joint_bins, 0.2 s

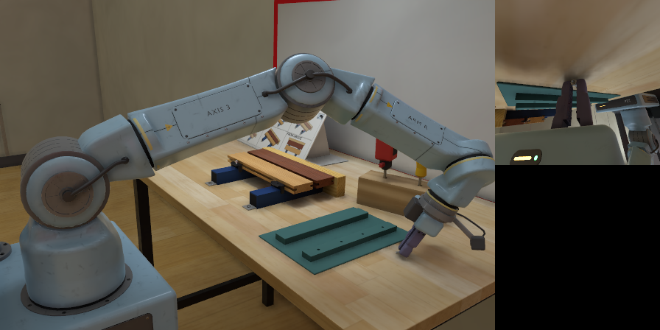R joints 8 69 -35 60 -107 -106 36, 619 -197 17, -31 32 -89, -72 -70 0, 8. Torso joints 517. Base. Camera -52 -665 431, 52 80 -31, 84 -55 0

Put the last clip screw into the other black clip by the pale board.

128 123 128 128 128 123 132 0 128 128 128 128
